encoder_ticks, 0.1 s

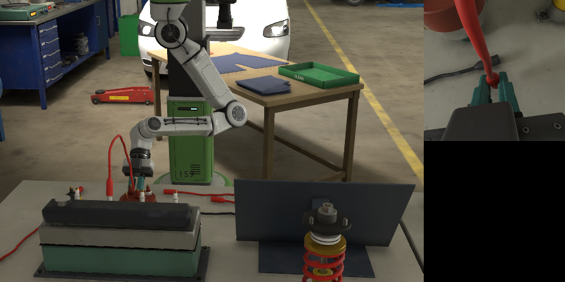R joints -96 38 139 132 11 -73 -55, 659 -85 804, 71 -1 -71, -1 -100 0, 16. Torso joints 483. Base. Camera 2138 318 1578, -93 -9 -36, -9 100 -1
952,2485,3625,3548,2178,1220,1417,16,483,0,0,2048

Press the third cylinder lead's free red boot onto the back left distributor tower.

971,2504,3552,3614,2095,1185,1484,0,483,0,0,2048
